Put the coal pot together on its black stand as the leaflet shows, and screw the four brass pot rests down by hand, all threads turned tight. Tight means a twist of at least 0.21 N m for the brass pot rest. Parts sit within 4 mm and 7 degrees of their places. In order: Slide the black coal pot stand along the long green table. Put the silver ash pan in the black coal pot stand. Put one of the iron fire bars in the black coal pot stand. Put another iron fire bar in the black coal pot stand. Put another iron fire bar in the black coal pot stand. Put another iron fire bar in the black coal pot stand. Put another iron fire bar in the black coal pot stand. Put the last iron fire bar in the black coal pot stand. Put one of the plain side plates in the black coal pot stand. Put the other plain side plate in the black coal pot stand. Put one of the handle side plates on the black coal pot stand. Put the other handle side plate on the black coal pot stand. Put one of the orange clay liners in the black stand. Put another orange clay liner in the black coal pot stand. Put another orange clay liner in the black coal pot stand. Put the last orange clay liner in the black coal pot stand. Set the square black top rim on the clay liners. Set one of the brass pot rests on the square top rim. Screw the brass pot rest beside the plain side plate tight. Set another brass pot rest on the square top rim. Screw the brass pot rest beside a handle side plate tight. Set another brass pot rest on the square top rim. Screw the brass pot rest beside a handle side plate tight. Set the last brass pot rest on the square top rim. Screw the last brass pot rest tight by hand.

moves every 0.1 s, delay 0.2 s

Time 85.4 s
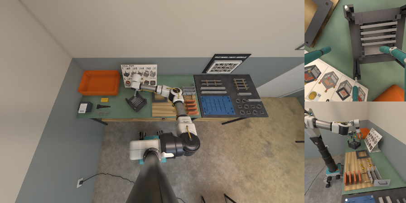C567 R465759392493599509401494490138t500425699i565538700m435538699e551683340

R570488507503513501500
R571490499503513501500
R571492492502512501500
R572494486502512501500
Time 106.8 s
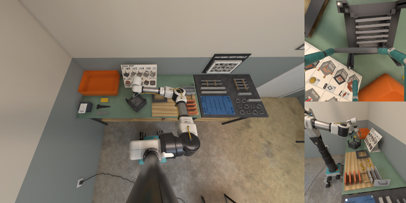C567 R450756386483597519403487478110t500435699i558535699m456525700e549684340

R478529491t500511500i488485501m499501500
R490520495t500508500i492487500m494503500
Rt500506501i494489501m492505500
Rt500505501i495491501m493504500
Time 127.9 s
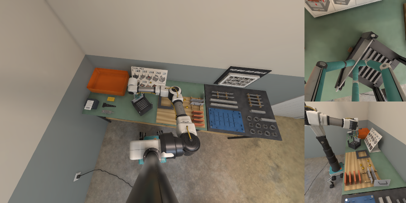C567 R459762372502600499562498422000t500494699i503504699m495503698e544681341

hold
hold
Rt500512496i485490493m514491494
Rt500499500i500500501m500500501
Ri501500500m499500500
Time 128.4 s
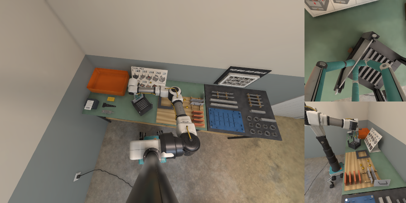C567 R459763372502600499562498422000t500493699i503504699m495504699e544681341

Rt500499499i501500499m499500499
Rt500499499i501501499m499501499
R499497499t500498500i502501500m498501500
R499490499t500493500i509504500m495503500
R500481499500501500500t500496501i507502500m497501501
R508472499500506500500t500493501i508503500m493503501
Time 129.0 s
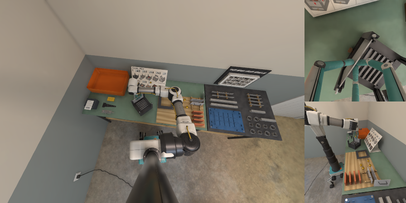C567 R459762372502600499562498422007t500489699i506506699m492506699e544680341

R518467500499515499500i505502500
R534469501498528499500t500497500e534487503
R548473503498540499500m498501500
R558479504497547500500
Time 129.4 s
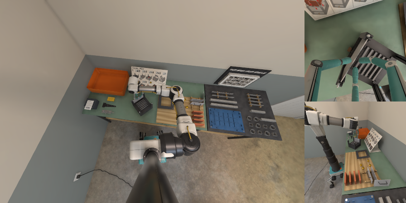C567 R463754372502600498554498416024t500481700i516510699m485509700e549677342

R562484503497551500500
R564488503497553500500
R565490503497554500500
R565492503497554501500
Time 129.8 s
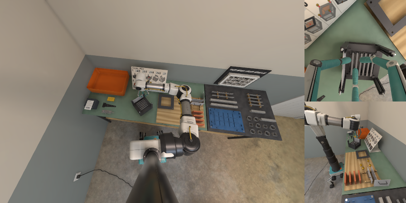C567 R481747373500600495506495400026t500481699i517510699m483510700e568676340

R565494502497553501500
R565495502497553502500e560499474
R565496502497554502500e559499470
R565497502498554502500
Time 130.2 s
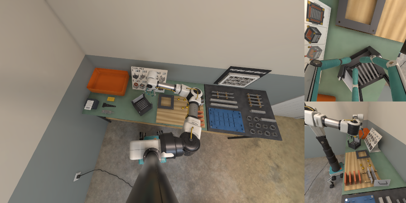C567 R502745375495600494448492415026t500481699i517510699m483510700e588677333

R565497502499554502500
R564498502499554503500
R564499501500554503500
R564500501500554503500
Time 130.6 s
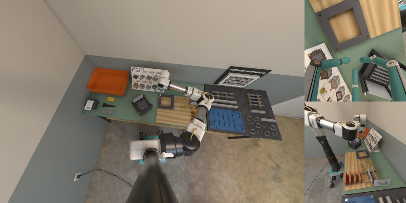C567 R522744376489599497409489461026t500481699i517510699m483510700e606677321

R564500501500553502500
R564500501501553502500
R563501501501554502500e536488458
R563502501502554502500
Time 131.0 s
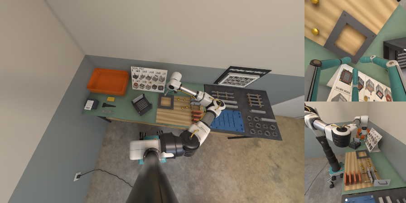C567 R543745377486599505403485520026t500481699i517510699m483510700e620676307

R563502501502554502500
R563502501503553501500
R562503501503553501500
R561504501503554500500
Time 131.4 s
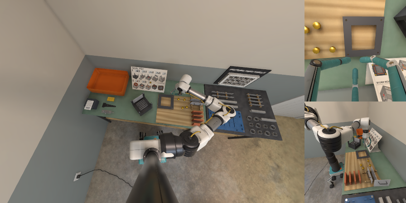C567 R564745379490598515432482571026t500481699i517510699m483510700e629672294

R561505502503554500500
R561505503503554499500
R562505503503554499500
R561507503503554498500
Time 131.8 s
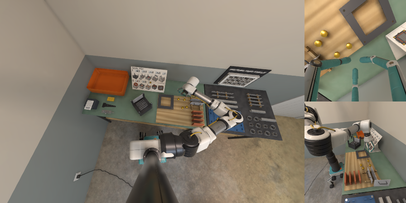C567 R585747380500598521485479597026t500481699i517510699m483510700e634670286

R561507503503554498500
R561509504503553498500e499501502
R561509504502553497500
R561510505502553497500
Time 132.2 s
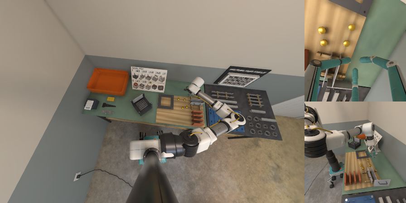C567 R606750381514597519542477587026t500481699i517510699m483510700e634670284

R561512505501553496500
R561515505501553496500
R561517505501553496500
R558521505500550496500
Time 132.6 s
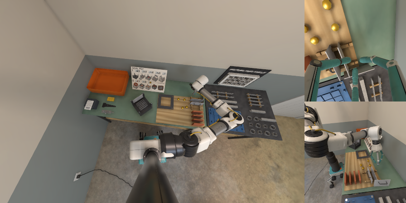C567 R628754382525596508584474548026t500481699i517510699m483510700e632673289

R553524504500546497500e476518534
R539525503500534497500e478515529
R525522501500522498500
R512514499501511498500
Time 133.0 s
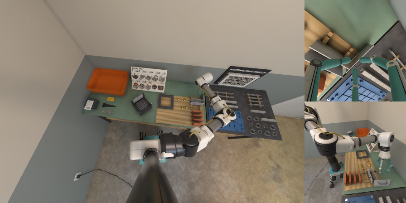C567 R647761383528596492596471497026t500481699i517510699m483510700e625679298

hold
R501501498
hold
R499499499
